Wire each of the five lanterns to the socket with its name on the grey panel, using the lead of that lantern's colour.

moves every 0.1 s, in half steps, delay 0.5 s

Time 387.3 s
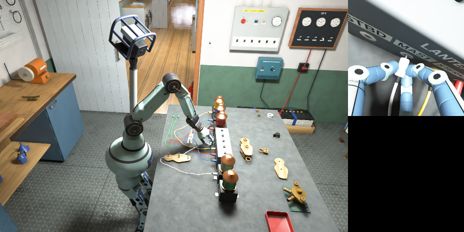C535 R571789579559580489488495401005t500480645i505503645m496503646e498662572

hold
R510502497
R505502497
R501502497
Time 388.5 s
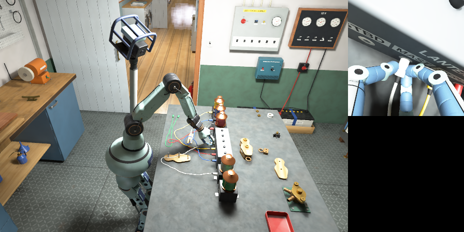C535 R572789579560579489488495401005t500480645i505503645m496503646e498662572

Rt500498501
Rt500506503
Rt500510503
Rt500507502
hold
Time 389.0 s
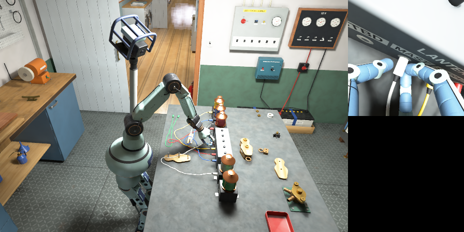C535 R572789578560580489487495401018t500465644i507503646m493504646e498662572

hold
hold
hold
R493488499
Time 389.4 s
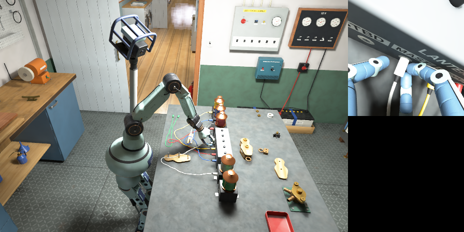C535 R572789578560580489488495401020t500465645i508505647m492505647e498662572

R483472497500498500500
R463458503500494500500
R445452511500488500500
R433460544500476500500
R426474575499466503500
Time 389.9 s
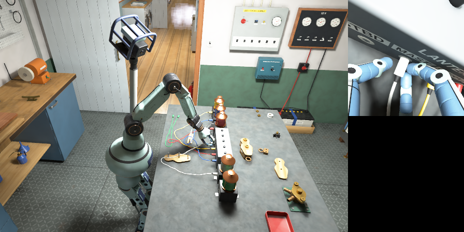C535 R572788578560580489488495401018t500468646i508505647m492505647e498662572

R427488592499458503500
R432496596501454502500
R436500596501450502500
R441498592501448502500
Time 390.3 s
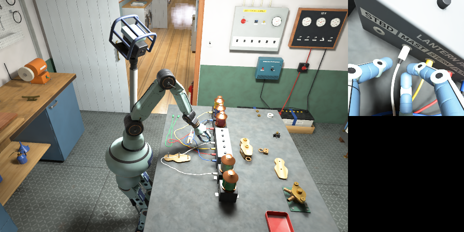C535 R563779581561579493495495400018t500468646i508505647m492505647e489655570

R443498588501448502500
R443498588501448502500
R446500585499448503500
R445500587499448503500
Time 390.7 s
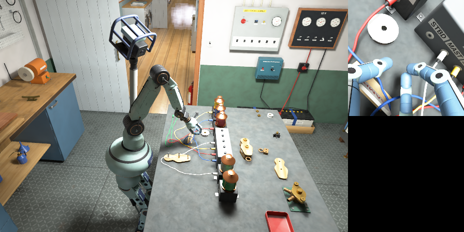C535 R547777601559580512527495404018t500468646i508505647m492505647e479649573

R447500587501450502500
R445500587501450502500
R447500587501452502500
R446500589501452502500
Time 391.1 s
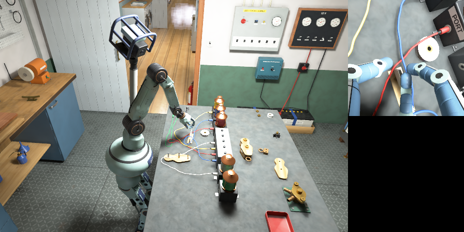C535 R534776620550580533561495421018t500468646i508505647m492505647e475648576

R442504594500452500500
R439512597500454500500
R442522594501460502500
R448528584501468502500
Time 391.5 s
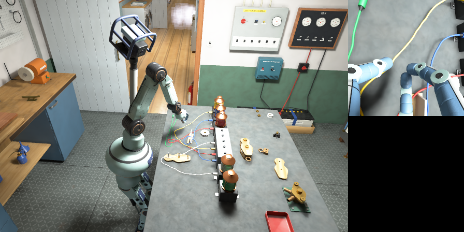C535 R521776638534581547585494448018t500468646i508505647m492505647e474648580

R460526562501478502500
R473520540501486502500
R489510519
R498504505
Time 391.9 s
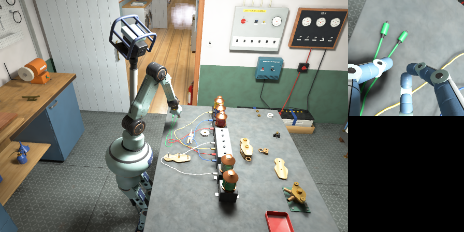C535 R508777659516582555598494480018t500468646i508505647m492505647e473651588

hold
hold
R504510512
R504522522500502500500
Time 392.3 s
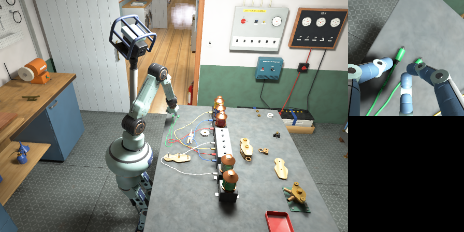C535 R500782670507582557600495495018t500468646i508505647m492505647e475656597

R505536529500504500500
R506542530499506498500
R504540518
R503530505
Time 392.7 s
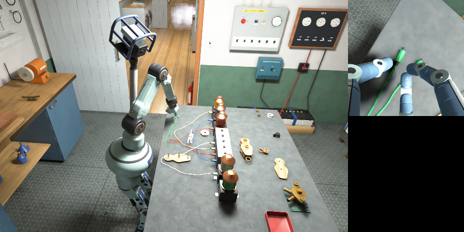C535 R500783671507582557600495495018t500468646i508505647m492505647e475656598

R502522499
R500516500
R500510500
hold
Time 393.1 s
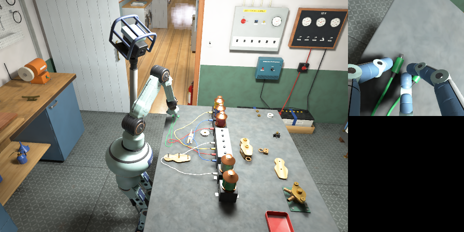C535 R501791677509582557600495492018t500468646i508505647m492505647e477662605

Rm498500501
Rm496500501
R500502500t500504500i495497499m503497500
R500506500
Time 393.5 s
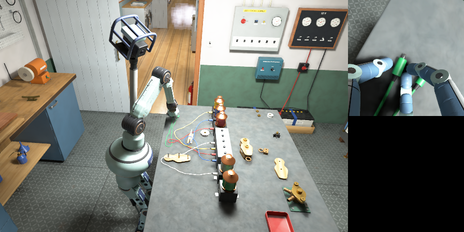C535 R502795677509582557599495491017t500468646i508505647m493505646e480666608

R500512500t500504500
R500512500t500504500
R500512500500500500500i496499499m502499500
R503518501t500504501
R504524500t500504501
R504524500
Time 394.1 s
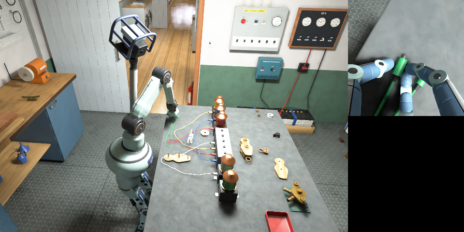C535 R501795677509582557599495491013t500471646i507503648m495503646e480667608

Rt500504500
Rt500505500
Rt500505499i488495494m506495496
R507524501t500515494i476488483m519488486
